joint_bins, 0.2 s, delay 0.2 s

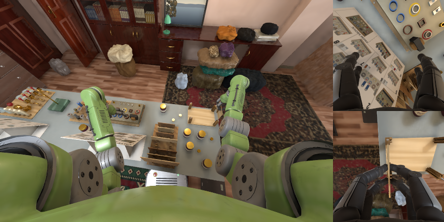R joints 23 25 33 40 42 -121 -66, 577 -407 170, 0 1 -100, 10 99 1, 0, tips 18 -6 146, 18 8 146, -18 8 146, -18 -6 146. L joints 24 -26 76 60 125 142 -127, 428 351 220, 0 0 -100, 67 -74 0, 126, tips 18 74 147, 18 -74 147, -18 -74 147, -18 74 147. Torso joints 843. Base. Camera 102 1 878, 52 1 -85, 2 -100 0

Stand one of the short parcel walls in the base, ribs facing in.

127 131 124 126 125 131 127 0 128 128 128 128 128 128 128 128 128 128 128 128 128 128 128 128 128 128 128 255 128 128 128 128 128 128 128 128 128 128 128 128 128 128 128 128
